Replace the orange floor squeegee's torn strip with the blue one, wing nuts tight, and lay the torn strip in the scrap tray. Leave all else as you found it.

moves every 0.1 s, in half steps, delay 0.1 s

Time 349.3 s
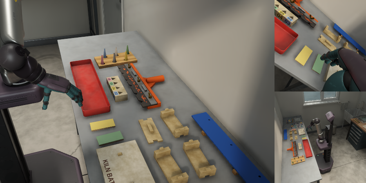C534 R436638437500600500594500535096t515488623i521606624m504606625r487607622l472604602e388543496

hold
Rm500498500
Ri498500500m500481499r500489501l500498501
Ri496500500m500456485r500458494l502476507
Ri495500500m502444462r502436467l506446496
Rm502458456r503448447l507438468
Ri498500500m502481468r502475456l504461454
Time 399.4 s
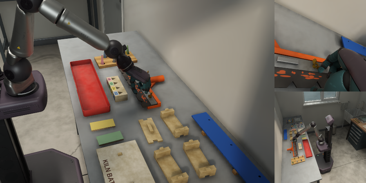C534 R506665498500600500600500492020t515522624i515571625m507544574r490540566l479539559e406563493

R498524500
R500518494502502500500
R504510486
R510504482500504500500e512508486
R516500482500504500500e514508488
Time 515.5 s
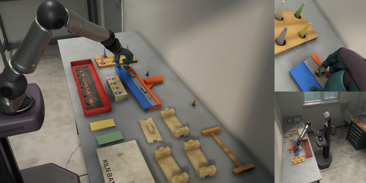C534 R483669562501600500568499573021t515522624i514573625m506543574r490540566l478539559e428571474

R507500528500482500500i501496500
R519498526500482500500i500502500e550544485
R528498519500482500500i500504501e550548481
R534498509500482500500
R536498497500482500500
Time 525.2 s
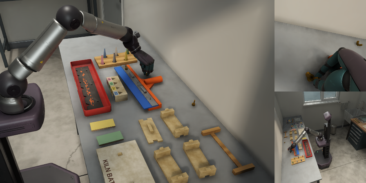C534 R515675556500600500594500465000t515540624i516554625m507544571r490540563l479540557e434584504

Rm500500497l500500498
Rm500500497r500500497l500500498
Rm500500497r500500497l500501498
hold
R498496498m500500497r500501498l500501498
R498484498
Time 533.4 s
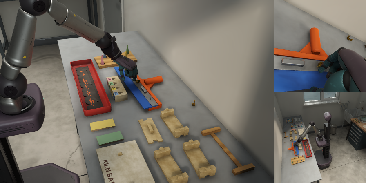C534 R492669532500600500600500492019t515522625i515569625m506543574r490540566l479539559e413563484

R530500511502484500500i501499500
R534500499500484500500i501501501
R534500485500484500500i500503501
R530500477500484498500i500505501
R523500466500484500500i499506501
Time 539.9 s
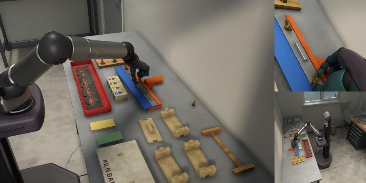C534 R502671529499600499564501577007t514532624i515566625m507543574r490540565l478539559e437587441

R500492498502614498500m500500497r500500497l501500498
R500492496502614496500m500500497l500500498
R502488496502618496500r500501498
R502488496500624496500m500500498l500501499e465486627
R502490496500630496500e494510606
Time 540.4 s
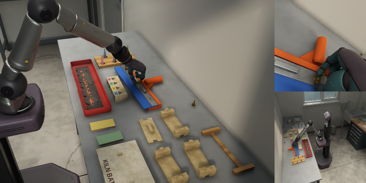C534 R502671530498600500600502505005t512534624i516564625m507543569r490541561l479539556e419566481

R502490496500634496500i500497499l500501499
R502492496498636496500
R500492498498638498500
R496494500498626500500
R494494500500590500500
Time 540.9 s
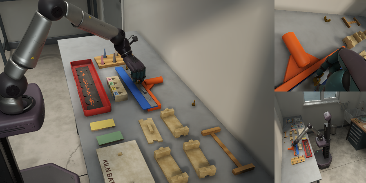C534 R503670529500600501567500425006t507532624i517563625m507544568r490541561l479540555e424573498

hold
hold
hold
hold
hold
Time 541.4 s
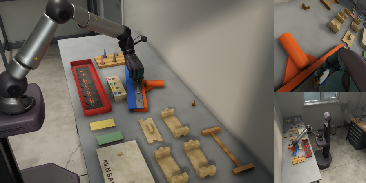C534 R502670529500600501549500413006t509532624i516563625m507544568r490541561l479540555e426576501

R498494498500456500500e487478472
R498492498500418500500t506501500i499499500m500500502r500500501l500499501
R498482498500418500500t506497500i499502500r500499503l500500502
R498474498500446500500t504495500i499504500r500499505l500500502
R498470500t503495500m500500502r500499503l500500502
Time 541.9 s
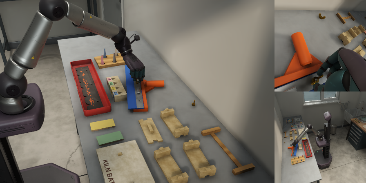C534 R502668529500600500577500436009t514530624i515564625m507543570r491540564l478540557e422570495

R498470498500490500500m499500502r500500502l500500502
R498476496m499500502l501499503
Rm500500502
Rm500500502l500499501
Rm500500502
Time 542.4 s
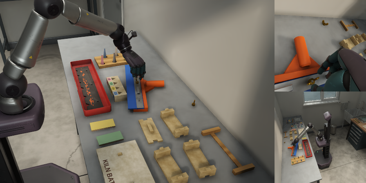C534 R502664529500600500580500440013t515527624i515567625m506543574r491540566l479539560e420568493

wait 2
R520494486
R545492471500498500500t500503500i500497500
R575492452500496500500
R595494436500494500500
R612496426500492498500t500503500
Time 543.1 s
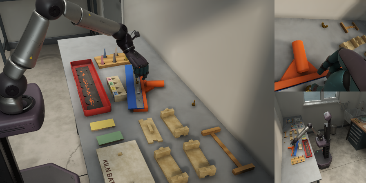C534 R509663525500600500580500440009t515529624i515565625m506543574r491540566l478539560e424570491

R618496422500492498500t500507499i501494499m500500498r499500498l501501498e561538469
R620498422500492498500t500501500i500499500m500501500r499500500l501500500e565544465
R622498422500492498500t500504499i500495499m500500499r500500499l500500499
R622498420500492498500t499497501i499502501m500500501r500500501l500500501
R622498420500492498500m500500501
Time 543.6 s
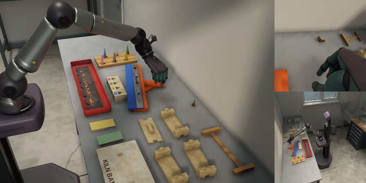C534 R532663511500600500583500445003t516534624i516561624m506544573r490540565l479539559e436579485

R622498420500492498500
R620498420500492498500t500498500
R618500422500492498500
R609504428500492498500
R585518444
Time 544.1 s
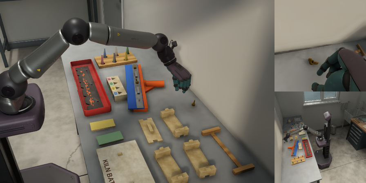C534 R556663496500600500586500449008t515530624i515563625m506544574r490540566l479539560e449594480

R557532461500496498500
R530530477
hold
hold
hold
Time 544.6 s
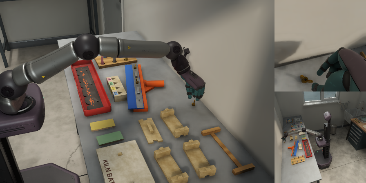C534 R566668490500600500587500451008t515530624i515563625m506544574r490540566l479539560e454603478

hold
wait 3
R496498502
hold
hold
hold
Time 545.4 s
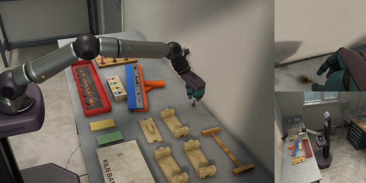C534 R566668490501600500587499451008t515530624i515563625m506544574r490540566l479539560e454603479

hold
R498512500500494500500
R498524500500492502500
R496534500500490502500
R496536500500492502500
R498530500
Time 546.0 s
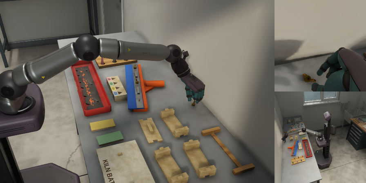C534 R566672490500600500590500455008t515530624i515563625m506544574r490540566l479539560e455604478

R498526498
hold
hold
hold
Rt500505500i501495500
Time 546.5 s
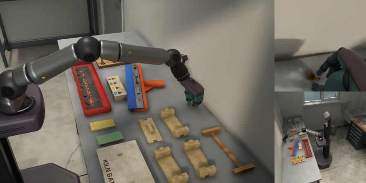C534 R566676490499600500590500456008t515530624i515563625m506544574r490540566l479539560e455605478

hold
Rt500505500i501494500
Rt500505500i500495500
Rt500505500i500495500
Rt500505500i500494500
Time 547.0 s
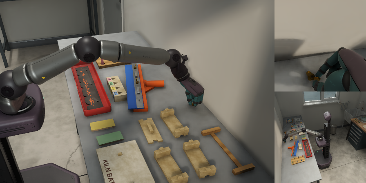C534 R566676490499600500590500456000t515537625i516556626m506544574r490540566l479539560e455605478

Rt500505500i501495500
Rt500503499
Rt501507497i502493497m500500498r500500499l500500499
Rt501511495i502488495m500500497r500500497l501500497
Rt501512496m500500497
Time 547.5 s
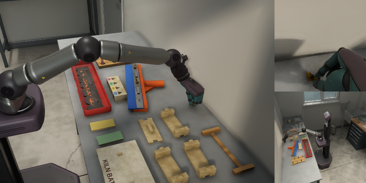C534 R566676490499600500590500456000t515539624i517553626m506544573r490540565l479539558e455605478

Ri501488495m500500497r500500497
Rt502511496m500500497r500500497l501500498
Rm500500497l500500498
Rt502512496i502489496m500500497r500500497l500500498
Rt502511496m500500497r500500497l500500498
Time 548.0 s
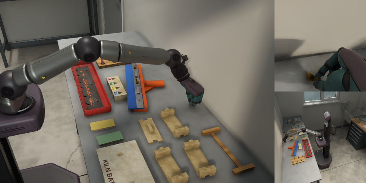C534 R566676490499600500590500456000t515539624i516553625m506544568r490540561l479539555e455605478

hold
R498496500m500500497r500501498l500501498
R498486500
R496470500
R494450500500502498500m500501498r500501499l500501499
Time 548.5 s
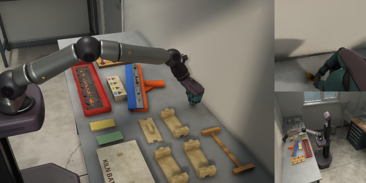C534 R565674490499600500590500456000t515540624i516554626m506544564r490541558l478540552e455604478

R484434500500508498500e486470496
R450438499498514498500
R412452498498520498500t503511497r499501499l500501499
R380470500496522498500
R362484497496526496500
